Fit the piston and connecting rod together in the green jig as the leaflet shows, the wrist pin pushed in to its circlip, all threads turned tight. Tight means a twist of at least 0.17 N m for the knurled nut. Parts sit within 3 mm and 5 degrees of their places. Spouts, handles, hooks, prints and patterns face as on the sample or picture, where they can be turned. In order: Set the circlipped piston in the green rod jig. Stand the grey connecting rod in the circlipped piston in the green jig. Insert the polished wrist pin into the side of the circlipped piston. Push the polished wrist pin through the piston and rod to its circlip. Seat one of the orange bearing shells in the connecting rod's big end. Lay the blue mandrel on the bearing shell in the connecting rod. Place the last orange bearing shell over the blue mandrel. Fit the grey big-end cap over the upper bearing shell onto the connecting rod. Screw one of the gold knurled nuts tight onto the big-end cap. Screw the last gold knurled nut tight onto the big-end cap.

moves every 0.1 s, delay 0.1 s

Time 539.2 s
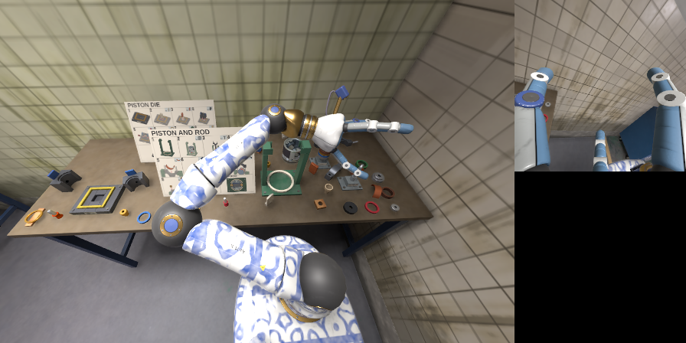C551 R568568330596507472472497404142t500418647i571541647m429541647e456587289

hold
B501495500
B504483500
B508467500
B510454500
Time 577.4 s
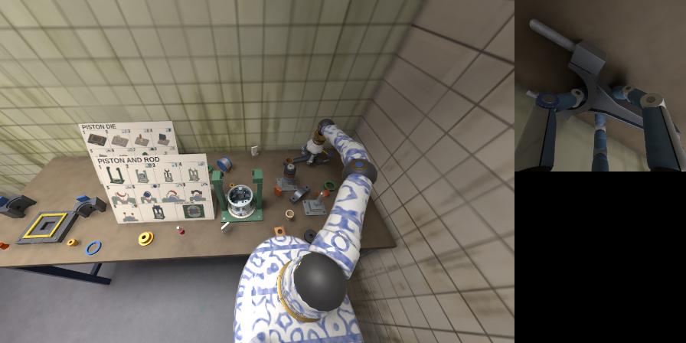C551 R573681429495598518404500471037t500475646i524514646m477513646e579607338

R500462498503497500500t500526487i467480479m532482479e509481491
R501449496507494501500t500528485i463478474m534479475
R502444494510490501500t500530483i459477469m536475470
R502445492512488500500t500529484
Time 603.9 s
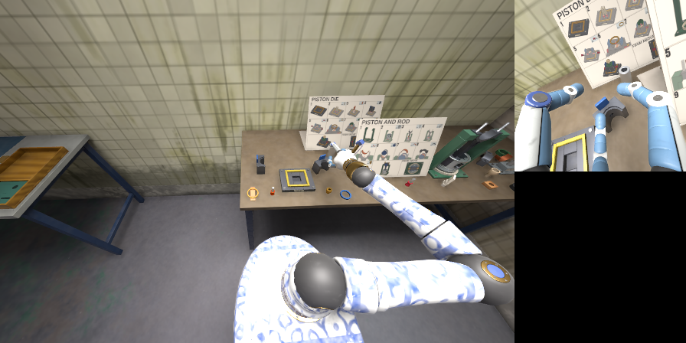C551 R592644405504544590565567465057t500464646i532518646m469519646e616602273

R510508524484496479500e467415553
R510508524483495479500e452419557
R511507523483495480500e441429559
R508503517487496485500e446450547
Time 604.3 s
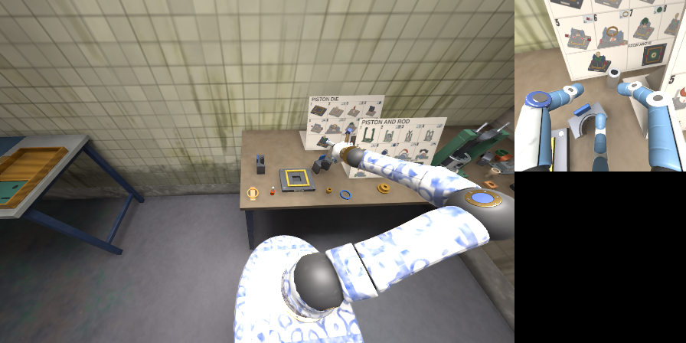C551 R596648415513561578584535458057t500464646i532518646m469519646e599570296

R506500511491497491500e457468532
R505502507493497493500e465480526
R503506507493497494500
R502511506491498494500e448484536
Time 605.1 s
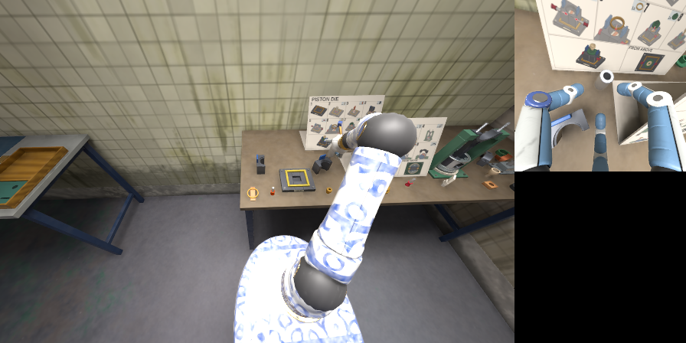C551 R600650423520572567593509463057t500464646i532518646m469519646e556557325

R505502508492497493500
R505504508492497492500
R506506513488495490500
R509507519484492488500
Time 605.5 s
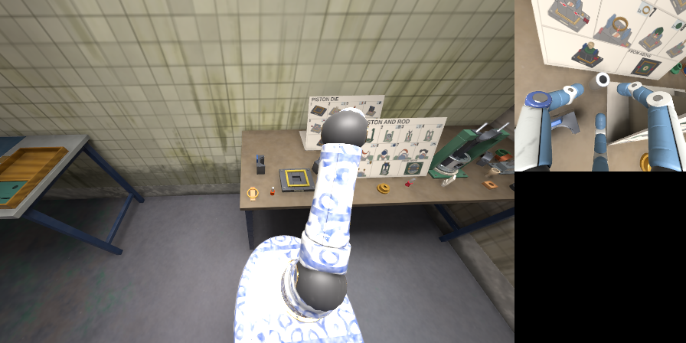C551 R602651428524578558595494469057t500464646i532518646m469519646e543564335

R508509519483491488500
R507510514485492489500
R505511509490495493500
R504513507495497497500
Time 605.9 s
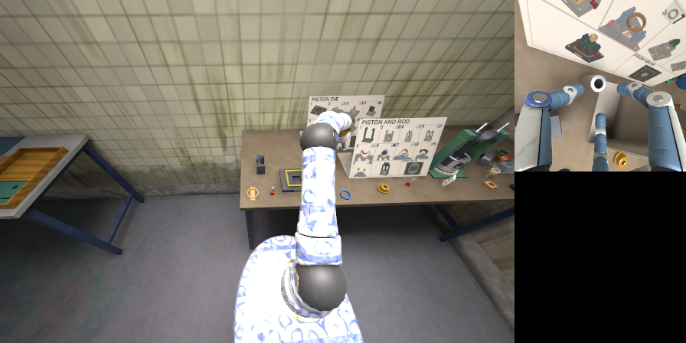C551 R604656434530585544595475483057t500464646i532518646m469519646e539579344

R503509504
R501504501
hold
hold
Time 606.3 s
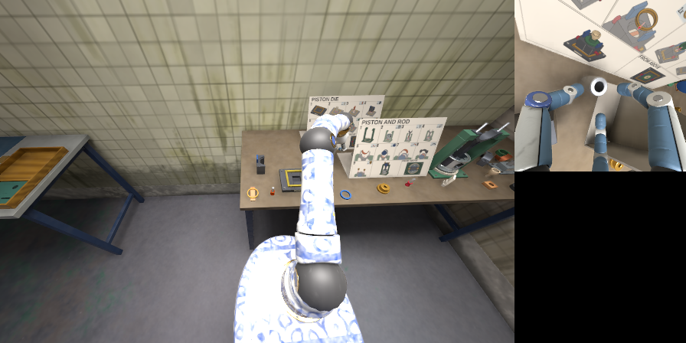C551 R605658435530585543595474485057t500464646i532518646m469519646e540582345

hold
R502508504501501500500
R503518508
R504523509
R505523507
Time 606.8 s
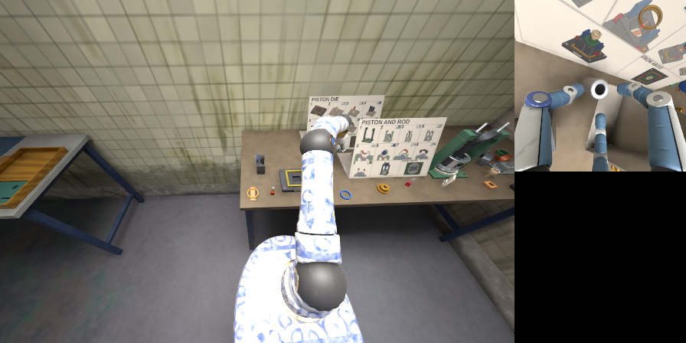C551 R606663437530585543595474484057t500464646i532518646m469519646e542587347

R504522505
R503519504
R502511503
hold
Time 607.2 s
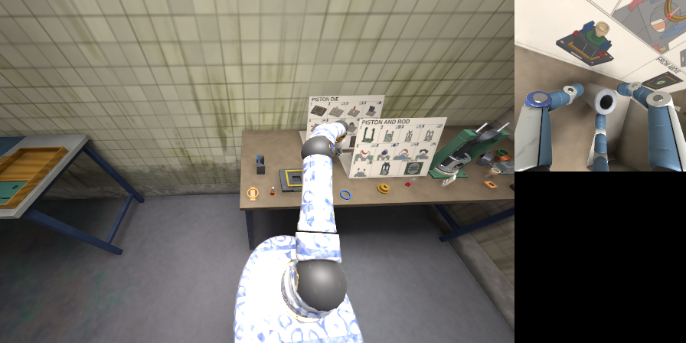C551 R607672439531585543595474484057t500464646i532518646m469519646e544594348

hold
Rt500502500i498499500m501499500
Rt500504500i496498500m503498500
hold
Rt500504500i496498500m503498500
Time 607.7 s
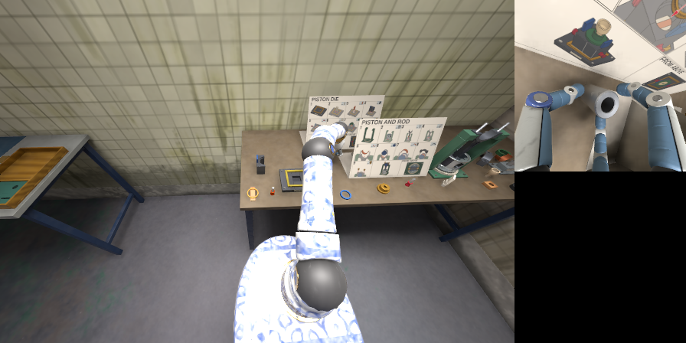C551 R607672439531585544595474484052t500466646i530517646m470518646e544594348

Rt500504500i496498500m503498500
Rt500504500i496498500
Rt500504500i496498500m503498500
Rt500504500i496498500
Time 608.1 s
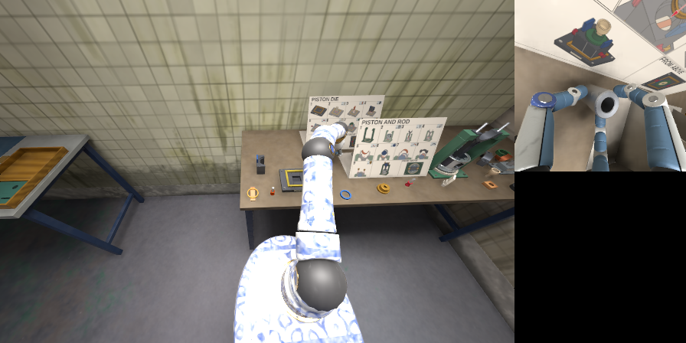C551 R607672439531585544595474484044t500471646i526515646m473516646e544594348

Rt500504500i501500500m503498500
Rt500499500m503498501
hold
Rm503498501
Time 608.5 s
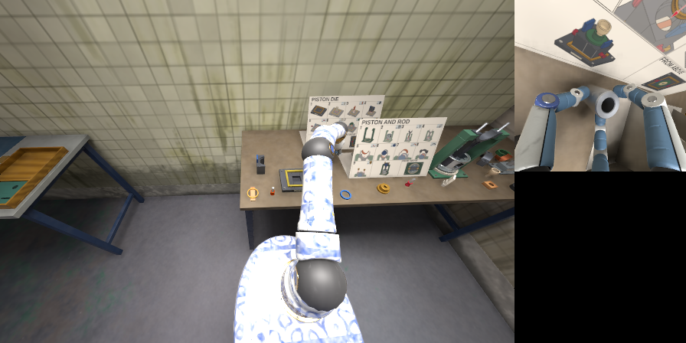C551 R607672439531585544595474484041t500472646i527515647m477513647e544594348

Rm504497500
Rm505497500
Rt500509498i488494496m511493495
Rt500518493i476487489m522487487
Rt500525488i467482481m530483479
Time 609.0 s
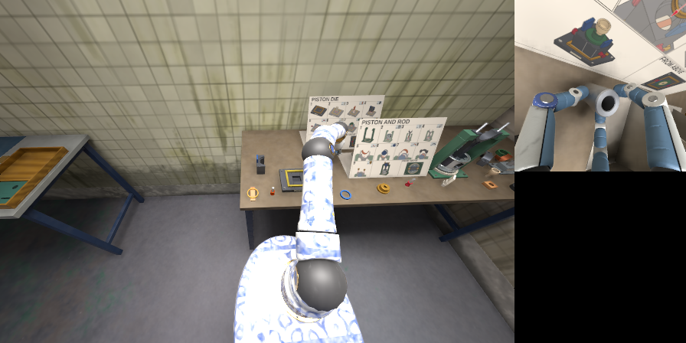C551 R607672439531585544595474484037t500473646i526514646m480511647e544594348

Rt500519492i475486488m523487486
Rt500516493i479489490m521488488
hold
hold
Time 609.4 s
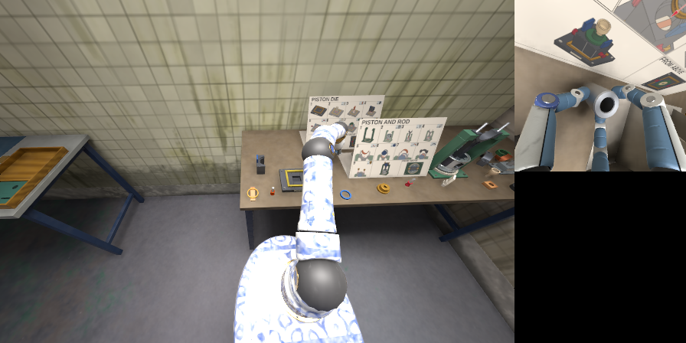C551 R607672439530585544595474484034t500474646i524513646m481511646e544594348

R499491493
R498481486
R496468479t500518492i479488489m523488486
R494460473t500520491i476486487m525486484
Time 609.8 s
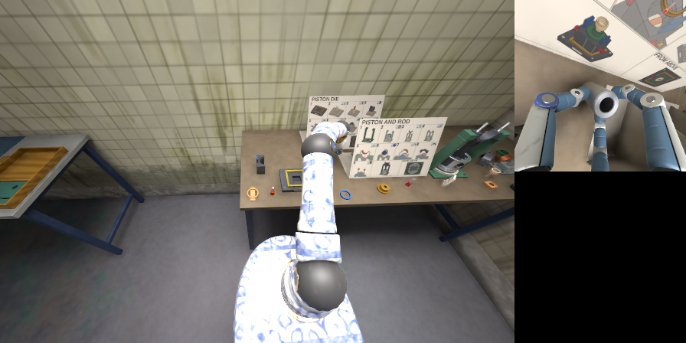C551 R607666434531584544595474484034t500474646i524513645m480511646e541585346

R494455469500501500500t500523489i473484485m528485481
R494456468501502501500t500524488i472484484m529484480
R495463473506508505500
R495471480510514510500
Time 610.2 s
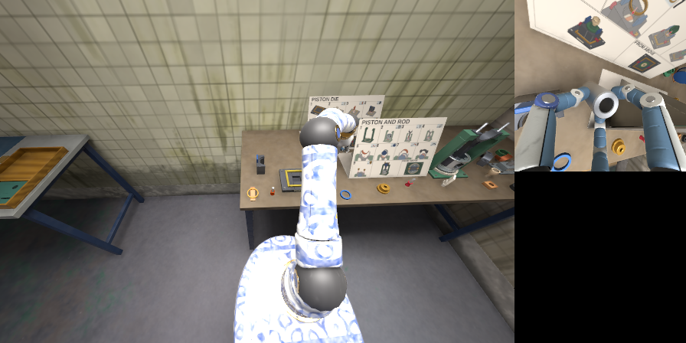C551 R604649422530583546595477478034t500474646i523513645m481511646e536566336

R495475483512517513500
R494476484513518514500
R493477484513518515500
R492478484512517515500
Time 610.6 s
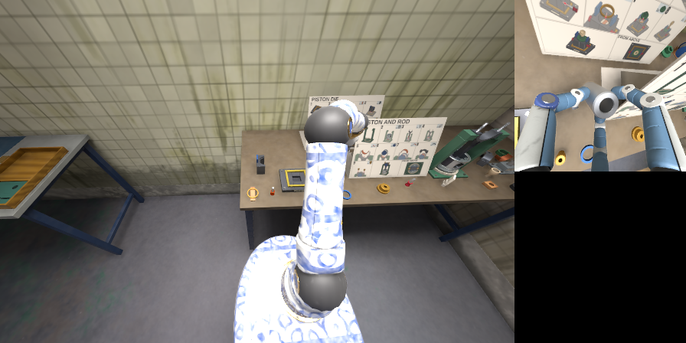C551 R602639415526580554588503453034t500474646i523513645m480511646e536555327

R491480484512516515500
R489482483512516516500
R489486481512516517500
R488489479511515517500
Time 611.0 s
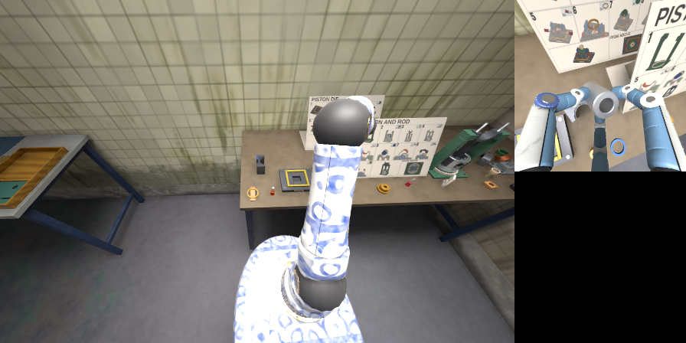C551 R597632408522575562570532437034t500475646i523513645m481511646e537546316

R487493478511515517500
R486496477511515518500e503486475
R486499476510514519500
R486500477510514519500
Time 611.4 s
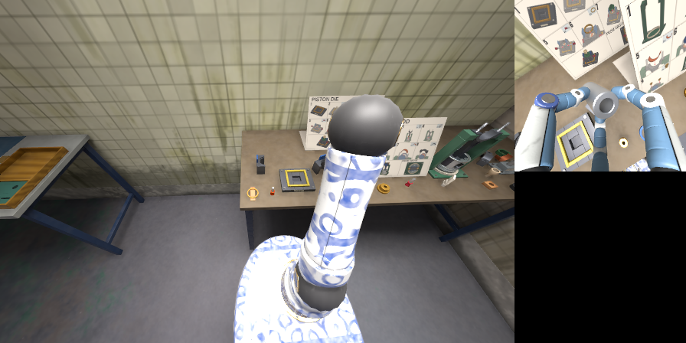C551 R592630399517570569544558431034t500475645i523513645m481511646e538539305

R487502479510514519500
R488506481510513520500
R490509484509512520500
R493511486509513520500
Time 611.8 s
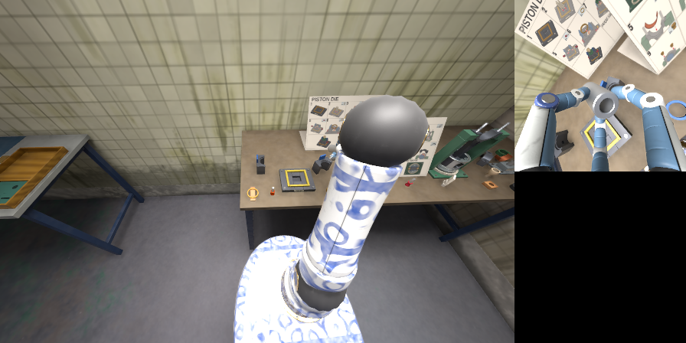C551 R587633391511564576511575435033t500475645i523513645m481511646e539537300

R494514489509512521500
R495517491508511520500
R497517494507509518500m528482480
R499514496506508515500
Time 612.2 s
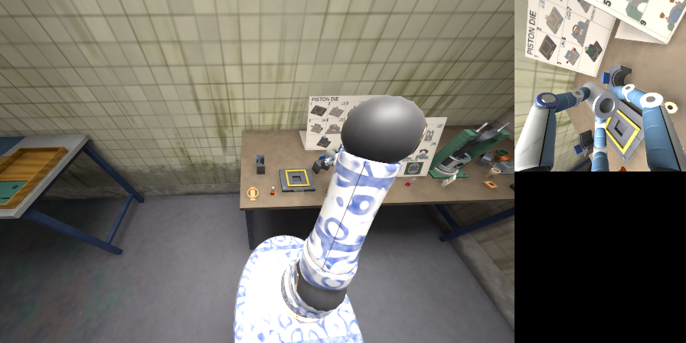C551 R585640387507557582478581445033t500475645i523513645m481511646e542539305

R499511498504505511500
R499508499502503507500
hold
R500500499501501501500
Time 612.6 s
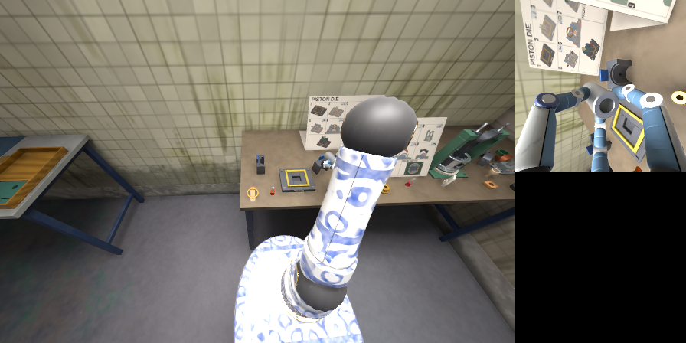C551 R584644387505555583466579449033t500475645i523513645m481511646e544542308

hold
hold
hold
B500498500
Rt499523488i473483485m528482480 B499495500
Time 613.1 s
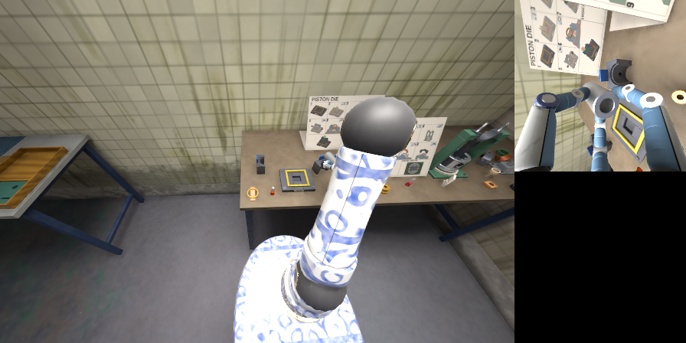C551 R584643387505555584466579450033t500475645i523513645m481511646e544542309

B499491500
B498487500
B498483500
B497480500
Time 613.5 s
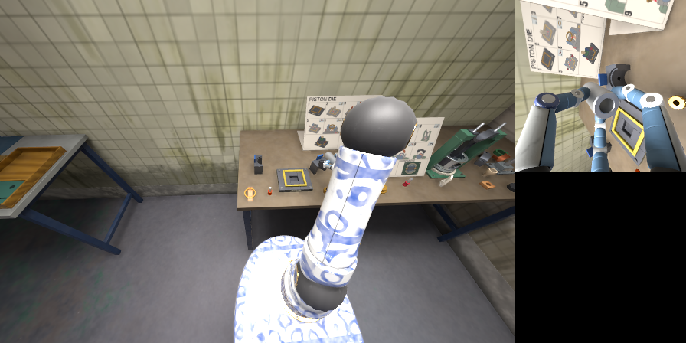C551 R584643387505555584466579450033t500475645i523513645m481511646e544542309

B497477500
B496473500
B496469500
B495466500
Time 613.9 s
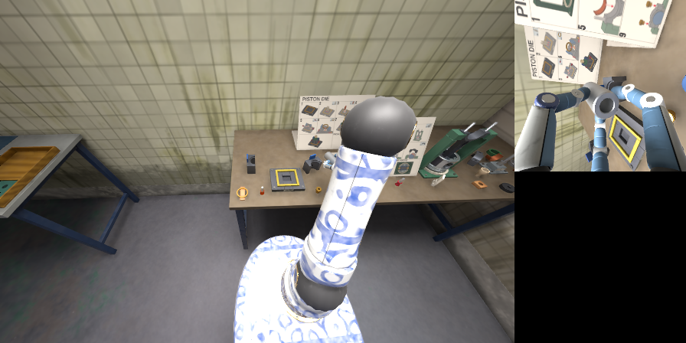C551 R584643387505555584466579450033t500475645i523513645m481511646e544542309

Rt499523488i474484485m529481479 B495464500
B494461500
B494458500
B494456500
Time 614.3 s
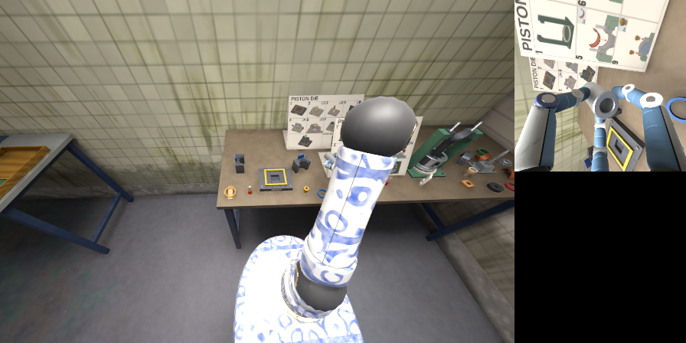C551 R584643387505555584466579450033t500475645i523513645m481511646e544542309

B494454500
B493451500
B492449500
B492448500
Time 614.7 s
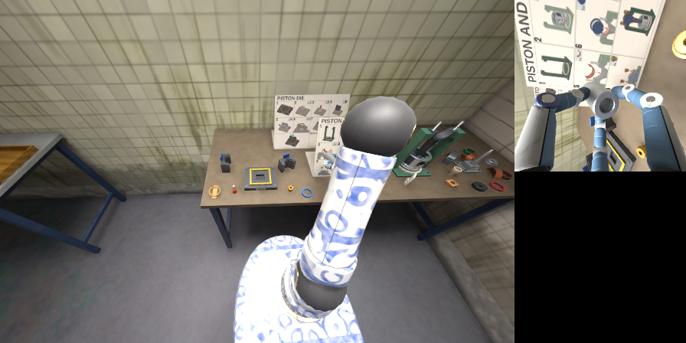C551 R584644387505555584466579450033t500475645i523513645m481511646e544542309

Rt499524488i474484486 B493447500
B493445500
B492444500
B492444500
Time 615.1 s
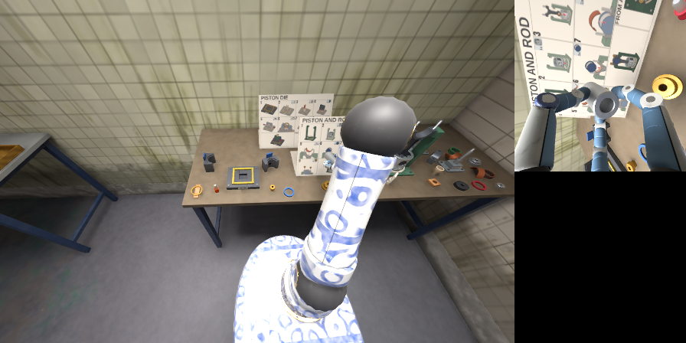C551 R584644387505555583466579450033t500475645i523513645m481511646e544542308

B492444500
B492444500
B492444500
B492444500
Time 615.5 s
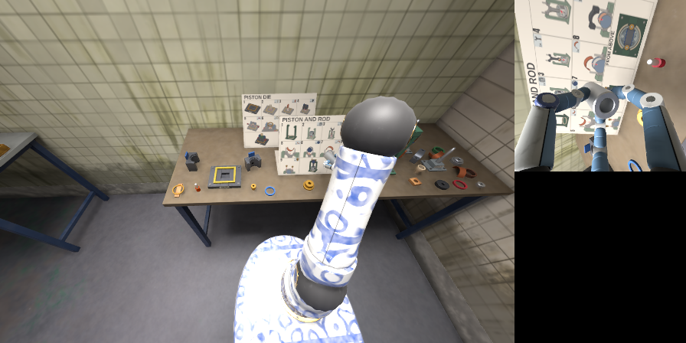C551 R584644387505555584466579450033t500475645i523513645m481511646e544542309

B492445500
Rt499524488i475484487 B492446500
B493447500
Rt499524487m529481478 B493449500
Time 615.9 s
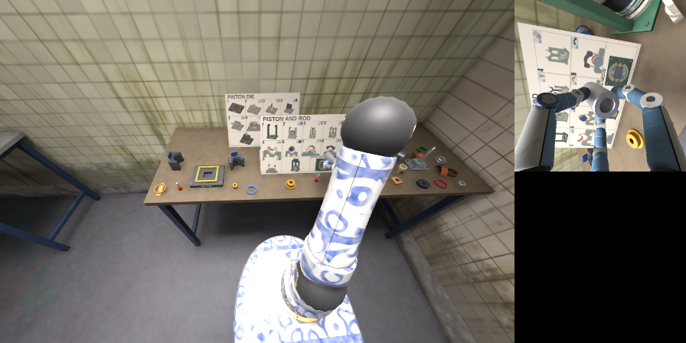C551 R584643387505555584466579450033t500475645i524513646m481511646e544542309

B493451500
B493452500
B494454500
B494457500
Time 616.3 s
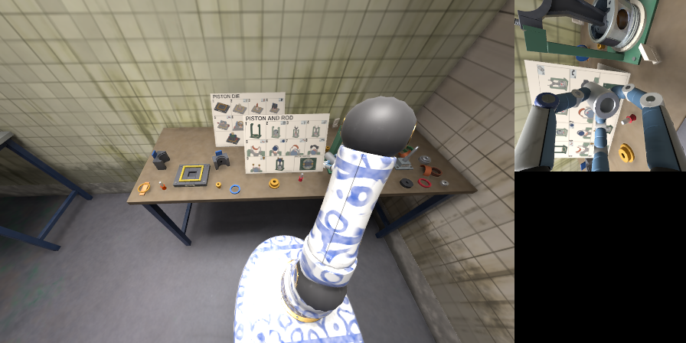C551 R584644387505555584466579450033t500476645i524513646m482512646e544542309

B494459500
Rt499523488i474486487m528479479 B494462500
B495465500
B496468500
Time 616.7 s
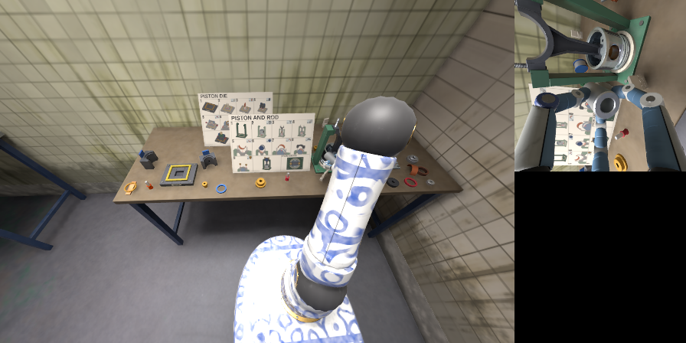C551 R584644387505555584466579450033t500476645i524513646m482512646e544542309

B496471500
B496474500
Rt499523488m527479480 B497478500
Rt499524488 B498482500
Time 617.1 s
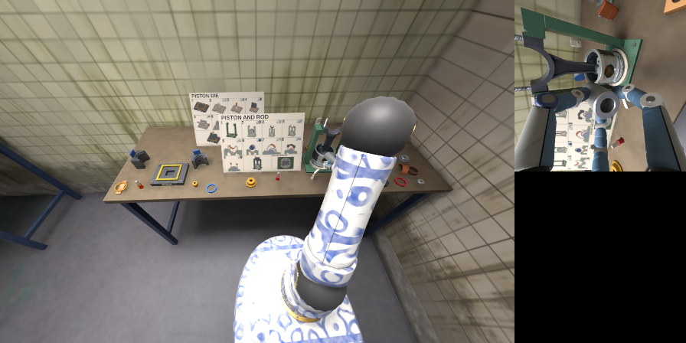C551 R584643387505555584466579450033t500476645i524513646m482512646e544542309

Rt499524488 B498485500
Rt499524488 B498489500
Rt499523488 B499493500
Rt499523488 B500496500
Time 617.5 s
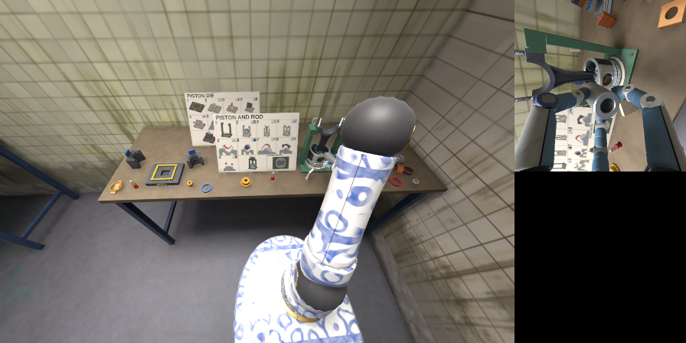C551 R584644387505555584466579450033t500476645i524513646m481512646e544542309

Rt499524488i475486487
Rt499524488
Rt499524488
Rt499524488
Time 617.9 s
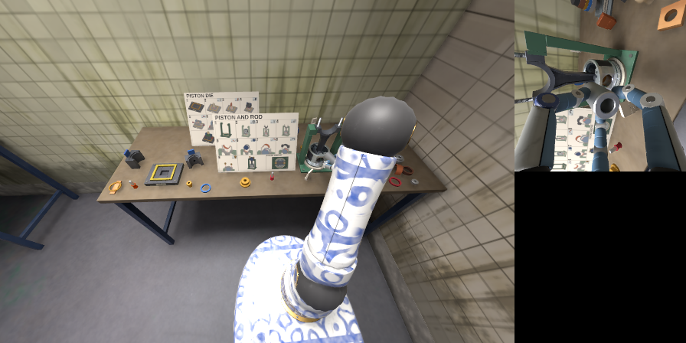C551 R584643387505555584466579450033t500476645i524514646m481512646e544542309

Rt499524488
Rt499524488
Rt499524488
Rt499524488m527479480
Rt499524488
Rt499524488
R500500499501501501500t499524488
R500504499502502504500t499524488
R499510499503504508500t499524488
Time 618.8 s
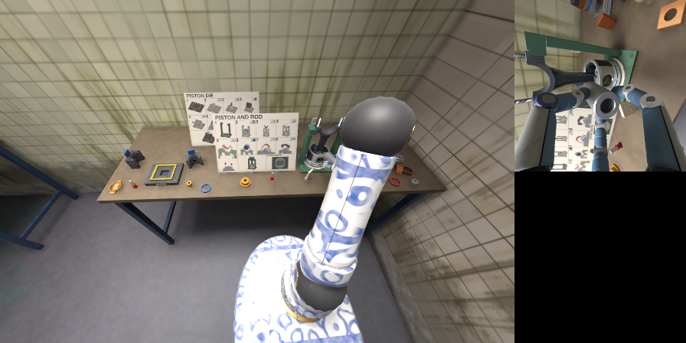C551 R584644387505554584463579451033t500476645i524514646m481512646e545542310

R498516499504506514500t499524488i475487487
R498521499506507518500t499524488
R499524499506508520500t499524487m526479480
R498525499506508521500t499524487
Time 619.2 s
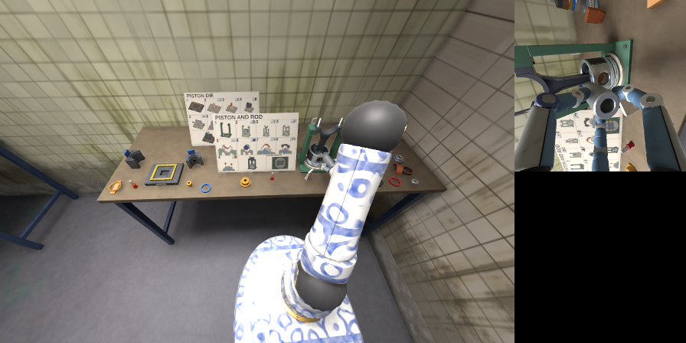C551 R584653387501549587440570461033t500476645i524514646m481512646e550549318

R497525501506508522500t499524488m527479480
R498524503506508521500t499524488
R499520505505506519500t499523488
R498517507504504514500t499524488i476486488
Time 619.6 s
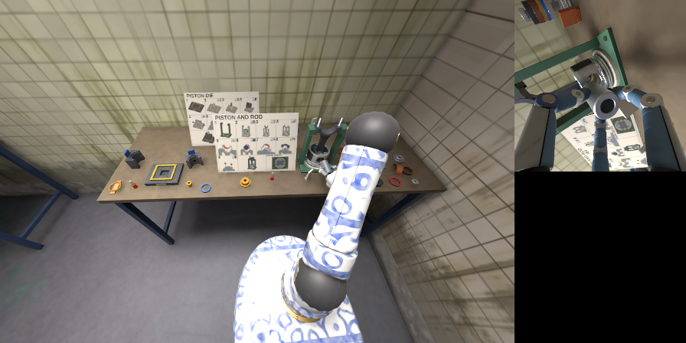C551 R583663388497541591418551474033t500476645i523514646m481512646e559560326

R498513509502502507500t499524488
R498510508t499524488m528479479
R498504504500500500500t499524488
Rt499524488m528478479
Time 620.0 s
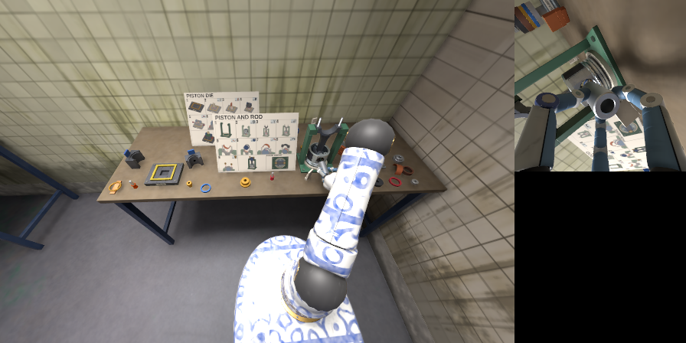C551 R582668392496540592414546476033t500476645i524514646m481512646e561565330

Rt499524488
R500499500t499524488
Rt499524488i476487488
Rt499524488
